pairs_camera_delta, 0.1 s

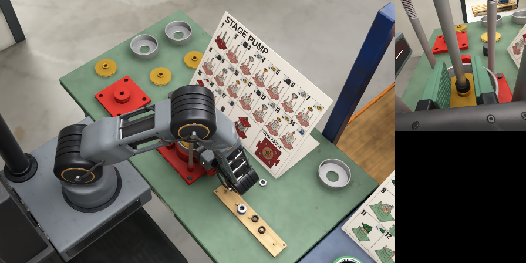R -2 5 1344, -65 -65 41, 76 -54 35, 29. Base. Camera 1254, 2 -53 -85

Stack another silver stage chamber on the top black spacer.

position x=+6 y=-3 z=-19 rotation rx=-0.2 ry=+0.2 rz=-0.1
